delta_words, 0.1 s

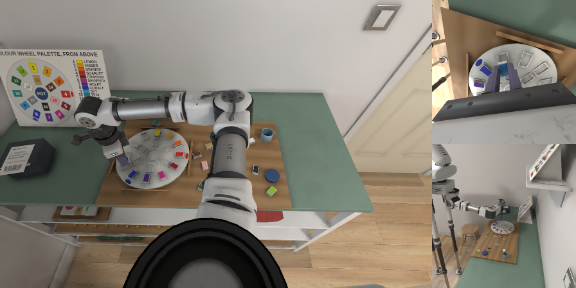R -319 599 384, 0 100 0, -45 0 89, 18. Base. Head -7 53. Camera 668, 0 80 60, 100 0 0

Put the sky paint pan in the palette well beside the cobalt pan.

R left 6 down 9 near 1 ccw 2 tipleft 1 close 18 B500500500
